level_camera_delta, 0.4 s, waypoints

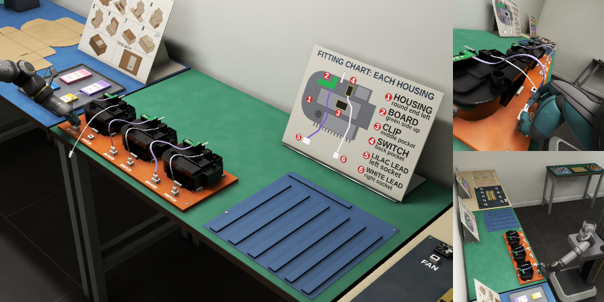R -472 1046 1764, 32 91 27, 68 -2 -74, 5, tips 15 26 91, 15 49 92, 6 38 53. Base. Camera 1079, -1 55 84, 100 1 0

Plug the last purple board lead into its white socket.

R499501500496507502495t502520489i504482488m500499501 B500500500
